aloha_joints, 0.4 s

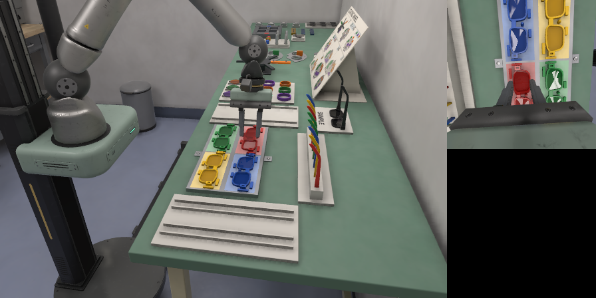R joints -31 34 -23 107 0 45 99, 527 61 55, 0 -22 -98, -100 -3 1, 34. Torso joints 481. Camera 622 -803 522, -17 84 -51, 98 18 -3
[-0.537, 0.585, -0.405, 1.859, 0.005, 0.781, 1.728, 0.31, 0.481]

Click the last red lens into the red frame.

[-0.537, 0.589, -0.405, 1.853, 0.014, 0.786, 1.740, 0.29, 0.481]
